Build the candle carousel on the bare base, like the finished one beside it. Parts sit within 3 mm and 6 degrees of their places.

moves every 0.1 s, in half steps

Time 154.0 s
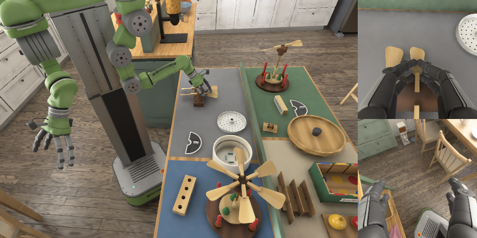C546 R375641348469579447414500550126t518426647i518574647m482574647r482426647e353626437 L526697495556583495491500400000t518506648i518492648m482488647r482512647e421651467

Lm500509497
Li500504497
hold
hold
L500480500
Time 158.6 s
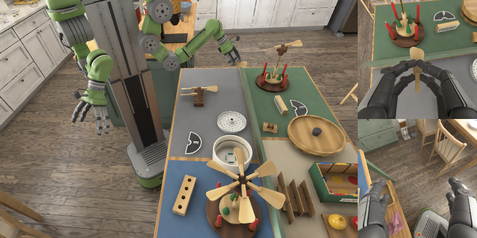C546 R397641384469579447414500550126t518426647i518574647m482574647r482426647e375626473 L572665527557581484474499403000t518505646i518492646m482490647r482512647e472649515

hold
hold
hold
hold
hold
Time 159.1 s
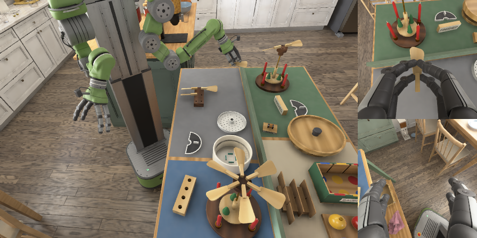C546 R398641385469579447414500550126t518426647i518574647m482574647r482426647e376626473 L573666528557581484474499403000t518505646i518492646m482490647r482512647e472649516

hold
hold
L509480498500502500500
L520456490500506500500
L530434484500510500500
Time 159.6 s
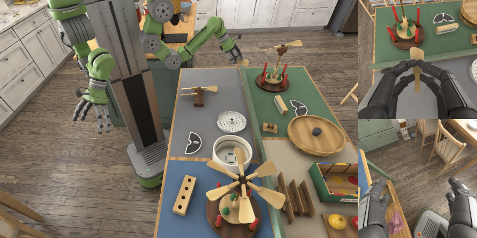C546 R398641385469579447414500550126t518426647i518574647m482574647r482426647e376626473 L575661527556581483472499404000t518505646i518492646m482490647r482512647e475647517

L537418481500512500500
L539410477502512502500
L541408478502512502500
L549412479500514500500
L559422481498516498500
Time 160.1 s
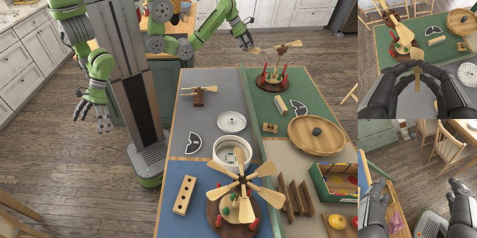C546 R398641385469579447414500550126t518426647i518574647m482574647r482426647e375626473 L587638521553582477461499408000t518505646i518492646m482490647r482512647e495634521

L572436486499520496500e587450516
L586450489499522496500e590454518
L595466493499524496500e588454518
L598480498497522493500e582458519
L600488498496522491500e576460518
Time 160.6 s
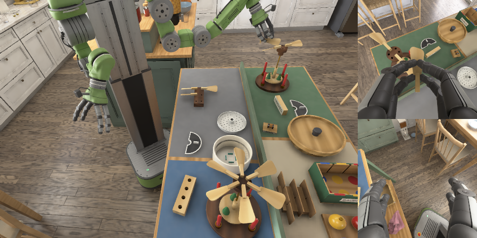C546 R398641385469579447414500550126t518426647i518574647m482574647r482426647e376627473 L611626518549580465442499418000t518505646i518492646m482490647r482512647e519620526

L600492498496520491500e574458517
Re500500498 L598494498494516489500e570460516
L597498497494514489500e565454513
L590504498494512489500e559452512
Re498496502 L576514497494510491500
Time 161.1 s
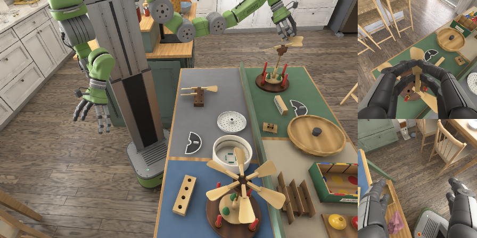C546 R398641385469579447414500550126t518426647i518574647m482574647r482426647e376627473 L638625517547574452429499429000t518505646i518492646m482490647r482512647e538606530

L543530501
L512540502501500494500
L497536504
L497518504
L498508502
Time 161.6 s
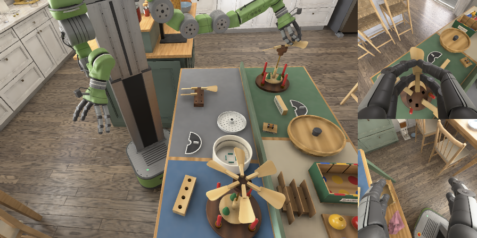C546 R398641385469579447414500550126t518426647i518574647m482574647r482426647e376627473 L644633516548573451428501431000t518505646i518492646m482490647r482512647e541605531

L496504501
hold
hold
hold
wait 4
L498496502
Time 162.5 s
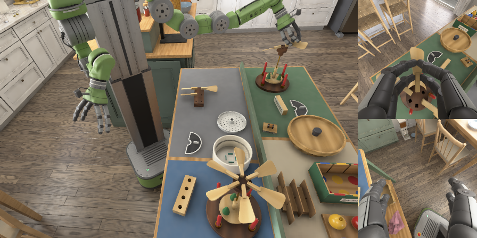C546 R398641385469579447414500550126t518426647i518574647m482574647r482426647e376627473 L644634516548573451428501431000t518505646i518492646m482490647r482512647e541606531

hold
hold
L496498501
hold
L496498501497502504500
L496498501495504505500
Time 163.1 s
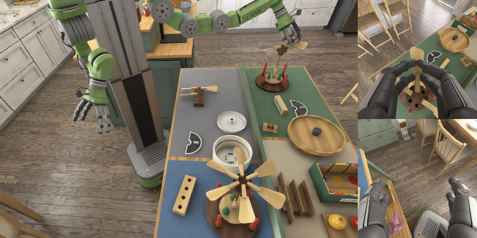C546 R398641385469579447414500550126t518426647i518574647m482574647r482426647e376627473 L644633517546573449427499432000t518505646i518492646m482490647r482512647e541605531

L497498504495504505500
L497498504495502505500
L498496502
L496498501498502502500
hold
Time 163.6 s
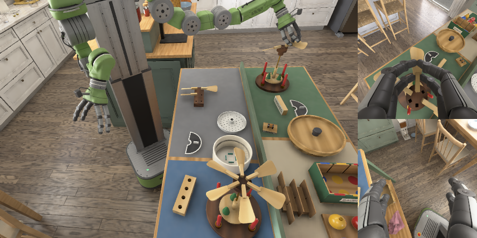C546 R398641385469579447414500550126t518426647i518574647m482574647r482426647e376627473 L644633517543572446426494433000t518505646i518492646m482490647r482512647e543601533

hold
L496498499
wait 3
L498502500
L498506500
L496506499
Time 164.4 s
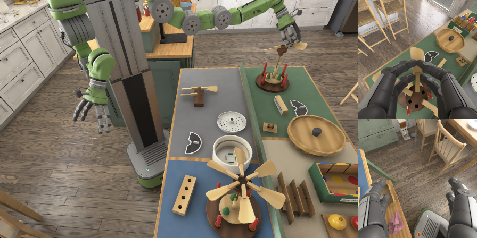C546 R398641385469579447414500550126t518426647i518574647m482574647r482426647e376627473 L644635517543572446426494433000t518505646i518492646m482490647r482512647e543601533

L496506501
L496506501
L496506501
hold
L498500500
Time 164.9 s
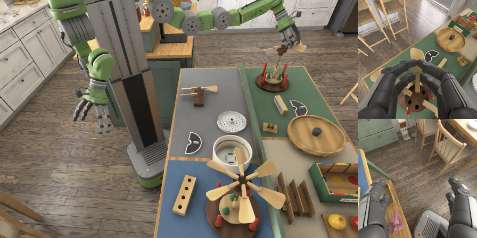C546 R398641385469579447414500550126t518426647i518574647m482574647r482426647e376627473 L644637517543572446426494433000t518505646i518492646m482490647r482512647e543602533

hold
L496498501
L496498501
hold
hold
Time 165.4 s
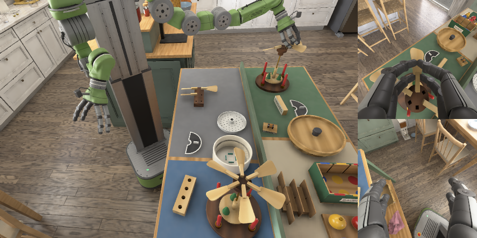C546 R398641385469579447414500550126t518426647i518574647m482574647r482426647e376627473 L645637517543572446426494433000t518505646i518492646m482490647r482512647e543602533

L496504499
L496510499
L496514499
L498512502
L498508502
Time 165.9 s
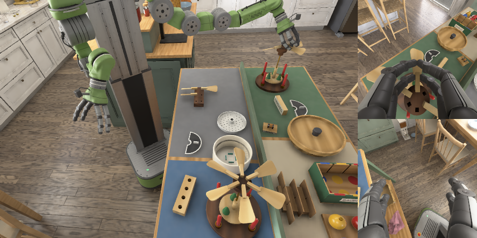C546 R398641385469579447414500550126t518426647i518574647m482574647r482426647e376627473 L645640516543572446426494433000t518505646i518492646m482490647r482512647e543603532

hold
hold
L497498504500490500500
L501498506500482500500
L502498509500476500500
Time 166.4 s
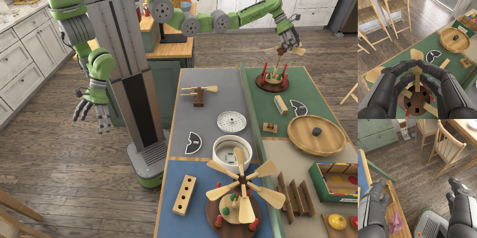C546 R398641385469579447414500550126t518426647i518574647m482574647r482426647e376627473 L645640517546572449430494429000t518505646i518492646m482490647r482512647e541606532

L504498511500470500500
L502498511500468500500
L502498511500468500500
L502498513500468500500e484530487
L502498513500468500500e484528487
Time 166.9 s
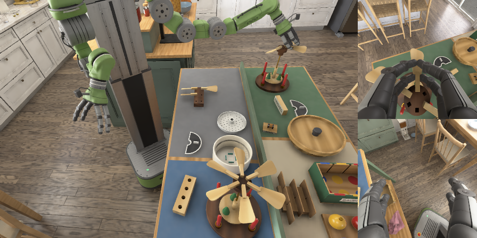C546 R398641385469579447414500550126t518426647i518574647m482574647r482426647e376627473 L647640520559572464454494411000t518505646i518492646m482490647r482512647e537614528

L502498513500468500500e487522485
L502498513500470500500
L500498512500470498500
L499498514500468498500
L497498514500468500500
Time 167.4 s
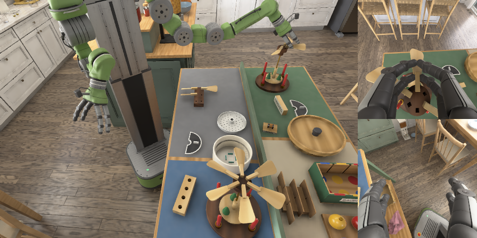C546 R398641385469579447414500550126t518426647i518574647m482574647r482426647e376627473 L649640525567572483482494402000t518505646i518492646m482490647r482512647e534619524

L498498512500468500500
L495498513500468500500
L495498513500470500500
L496498511502474500500
L496498509502478500500
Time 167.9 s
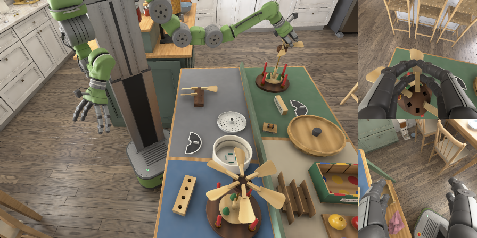C546 R398641385469579447414500550126t518426647i518574647m482574647r482426647e376627473 L648640528569573503511494401000t518505646i518492646m482490647r482512647e532620520

L495498505500486500500
L495498503500492500500
hold
L498498502500498500500
hold
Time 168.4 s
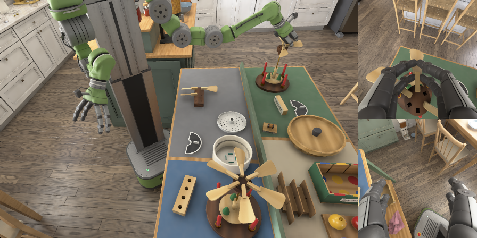C546 R398641385469579447414500550126t518426647i518574647m482574647r482426647e376627473 L648640529568573508519494402000t518505646i518492646m482490647r482512647e532620519

hold
hold
Lt500501499i500501499m500504498r500495498
Lt500507500i500496500m500499499r500500499
Lt500510501i500493501m500495500r500504500
Lt500508501i500493501m500495500
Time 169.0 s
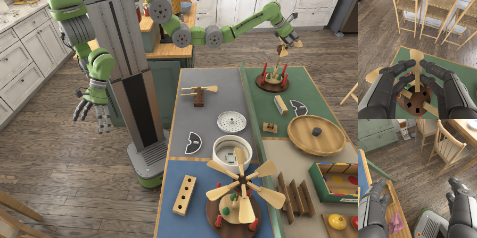C546 R398641385469579447414500550126t518426647i518574647m482574647r482426647e376627473 L648641529568573509519494402009t518513647i518488646m482487647r482514647e533620519

Lm500495500r500503500
L496496501m500498500
hold
L496494501
L498474500
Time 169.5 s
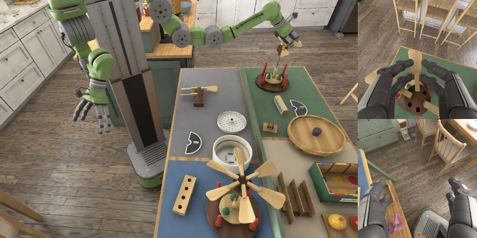C546 R398641385469579447414500550126t518426647i518574647m482574647r482426647e376627473 L648640529568573509519494402015t518515647i518485647m482484647r482516647e532620519

L494454499
L481446492500504500500
L465448481500508502500
L440464463501514506500
L418482451500518508500
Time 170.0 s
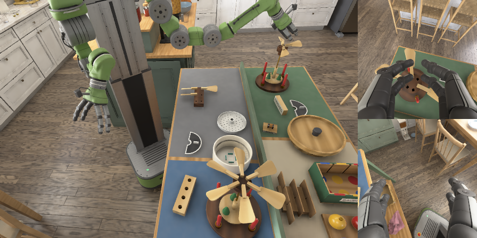C546 R398641385469579447414500550126t518426647i518574647m482574647r482426647e376627473 L639628523567574504511495401015t518515647i518485647m482484647r482516647e530618518

Re500498500 L409492445500520508500e458534487
L410494443500522510500
L409496447500520512500
L408500451501518516500
L406510460502514521500
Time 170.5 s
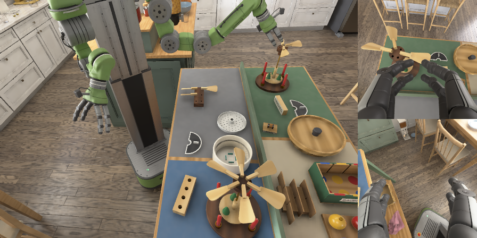C546 R398641385469579447414500551126t518426647i518574647m482574647r482426647e376627473 L614628508559581493494496400015t518515647i518485647m482484647r482516647e518624514

L405524475504510521500
L417548497502512509500
L430572521499516494500
Re500498500 L438584532497516485500e408584520
L446582534495514483500
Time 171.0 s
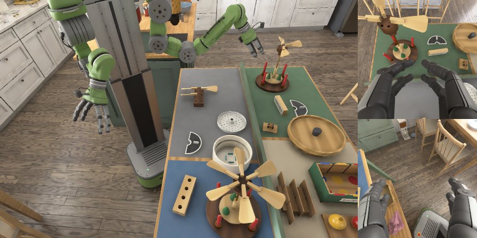C546 R398641385469579447414500550126t518426647i518574647m482574647r482426647e376627473 L595645510559579486482497402015t518515647i518485647m482484647r482516647e498638515

L457568530497512485500
L467550522498510489500
L479530512500506492500
L489516506
L493508503
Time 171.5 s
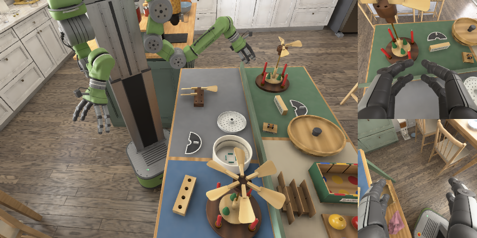C546 R398641385469579447414500550126t518426647i518574647m482574647r482426647e376627473 L588655514565574482475498403015t518515647i518485647m482484647r482516647e482647516

L496502501500502500500
L498500502
hold
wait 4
L500500500
hold
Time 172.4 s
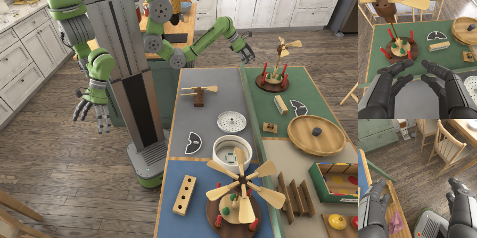C546 R398641385469579447414500550126t518426647i518574647m482574647r482426647e376627473 L588655515564574481475498403015t518515647i518485647m482484647r482516647e482647516

hold
hold
B501498503
B506493512
B513484526
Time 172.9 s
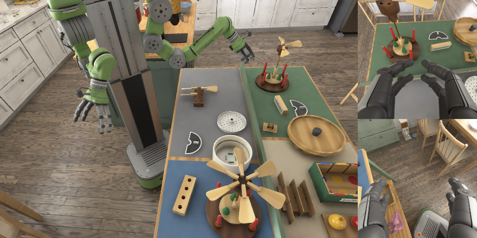C546 R400640383470578445412500548126t518426647i518574647m482574647r482426647e376627471 L587655518565574483477497403015t518515647i518485647m482484647r482516647e481647516

B520476539
B526469550
B532463559
B536459566
B538457571
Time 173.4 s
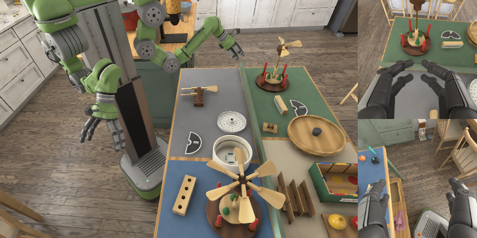C546 R419641358483579441404501528126t518426647i518574647m482574647r482426647e377627442 L573655529567574497498498400015t518515647i518485647m482484647r482516647e471647507

B539456574
B539456574
B538458571
B535461565
B531465557
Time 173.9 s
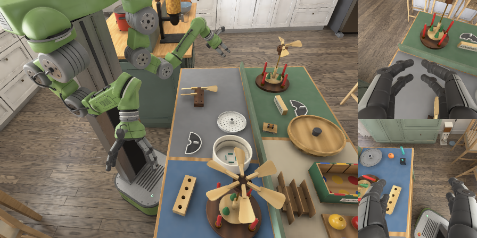C546 R451641334499579439400500502126t518426647i518574647m482574647r482426647e388627403 L554655540565574515525498403015t518515647i518485647m482484647r482516647e462647492

B525470548
B519478537
L498502508 B512486525
B505493511
hold
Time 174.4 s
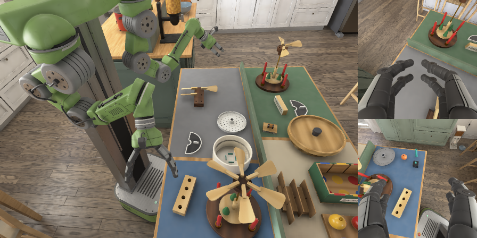C546 R465641328505579439400500492126t518426647i518574647m482574647r482426647e396627387 L547655543563574522535498406015t518515647i518485647m482484647r482516647e458647484

hold
hold
hold
hold
hold
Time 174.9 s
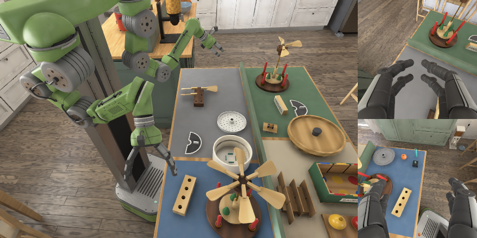C546 R465641328505579439400500492126t518426647i518574647m482574647r482426647e396627388 L547655544563574522535498406015t518515647i518485647m482484647r482516647e458647484

hold
hold
hold
L483508484500504500500
L466518465500510500500
